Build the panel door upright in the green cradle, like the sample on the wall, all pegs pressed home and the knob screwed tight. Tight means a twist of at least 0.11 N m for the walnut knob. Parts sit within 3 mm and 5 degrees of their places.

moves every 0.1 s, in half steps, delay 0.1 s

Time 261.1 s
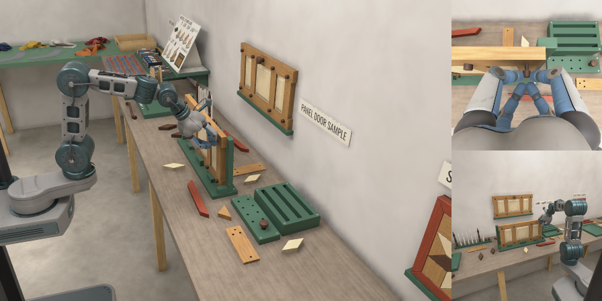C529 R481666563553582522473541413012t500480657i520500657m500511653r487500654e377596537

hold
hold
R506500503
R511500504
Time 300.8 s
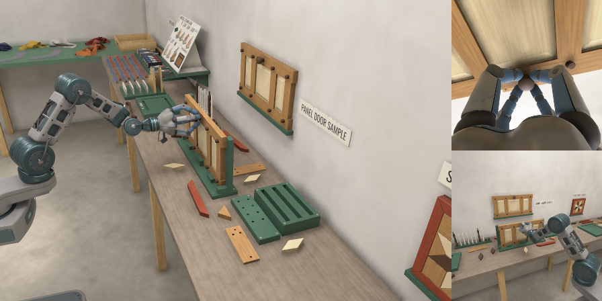C529 R465662612593500537484410539026t500477656i522500656m500521657r477500657e364613562

R500502498600500540500
R502502498598498541500
R500502498598498541500
R500502500600500540500
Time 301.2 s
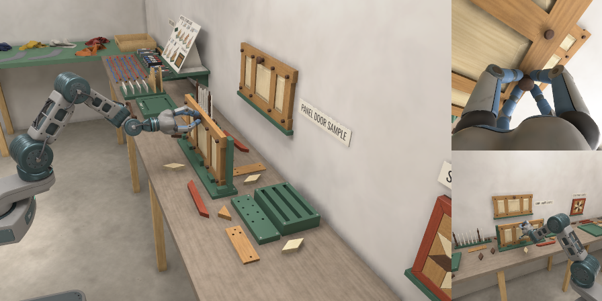C529 R465662612593500538513406467026t500477656i522500656m500521657r477500657e363613563

R500502500598500539500
R500502500598500541500
R500502500600500542500i473501485m500474484r527501484
R500502500600500540500
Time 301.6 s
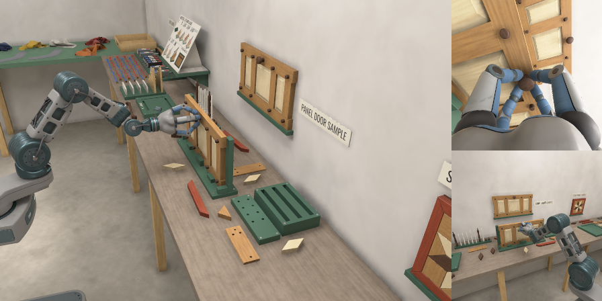C529 R465662612593500537534460415026t500477656i522500656m500521657r477500657e361612564

R500502500598500539500i473501485r527501484
R500500500598500539500i473501484r527501484
R500500502598500539500i473501484r527501484
R500500502591500536500i473501484r527501484
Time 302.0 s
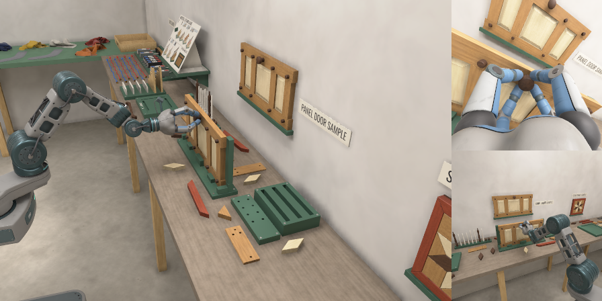C529 R465662612593500537534538414026t500477656i522500656m500521657r477500657e359612565

R500500500578500531500i473501484r527501484
R500500500551500520500i473501484r527501484
R500500500521500508500i473502484r527501484
Ri473502484r527502484
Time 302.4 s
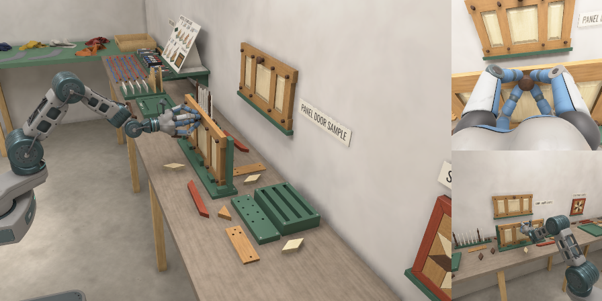C529 R465662612593499537523579443026t500477656i522500656m500521657r477500657e358613565

Ri473502484r527502484
Rt500516491i475501486m500476486r525501486
Rt500508497i488501495m500489495r512501495
Rt500499500i501500500m500501500r499500500
Rt500497500i503500500m500503500r497500500
Rt500497500
hold
Ri501500500r499500500
R500498500479500492500t500501500
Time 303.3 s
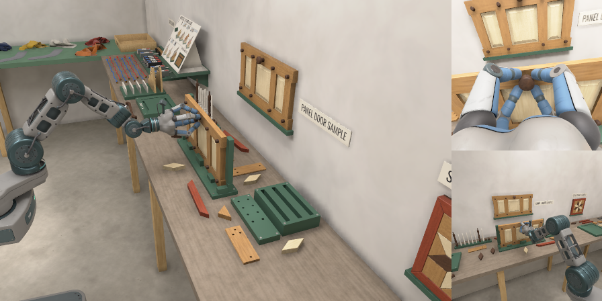C529 R465662612593500537523579443032t500473657i525500657m500525657r474500657e358613565

R500498500451500480500
R500500500428500472500
R500500500413500465500
R500500500406500462500
